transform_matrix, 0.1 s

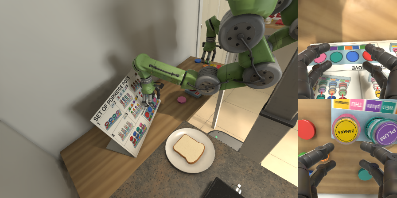R 359 -211 120, -1 0 -100, -4 100 0, 44, tips 19 -30 147, 18 30 147, -18 30 146, -18 -30 146. L 400 338 114, -6 -3 -100, -35 94 0, 60, tips 19 38 146, 18 -38 146, -18 -37 146, -18 38 146. Base. Camera -73 696 673, 61 -43 -67, -69 -71 -17
right matrix: -0.999 -0.044 -0.007 0.359 -0.044 0.999 0.000 -0.211 0.007 0.000 -1.000 0.120; gripper: 0.044; thumb: 0.019 -0.030 0.147; index: 0.018 0.030 0.147; middle: -0.018 0.030 0.146; ring: -0.018 -0.030 0.146
left matrix: -0.935 -0.350 -0.062 0.400 -0.349 0.937 -0.026 0.338 0.067 -0.003 -0.998 0.114; gripper: 0.060; thumb: 0.019 0.038 0.146; index: 0.018 -0.038 0.146; middle: -0.018 -0.037 0.146; ring: -0.018 0.038 0.146
base: 0.000 0.000 0.000

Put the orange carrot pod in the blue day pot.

right matrix: -0.997 -0.083 -0.004 0.402 -0.083 0.997 -0.001 -0.210 0.004 -0.001 -1.000 0.094; index: 0.018 0.031 0.147; middle: -0.018 0.031 0.147
left matrix: -0.935 -0.350 -0.064 0.402 -0.349 0.937 -0.027 0.338 0.069 -0.003 -0.998 0.114; index: 0.018 -0.038 0.147
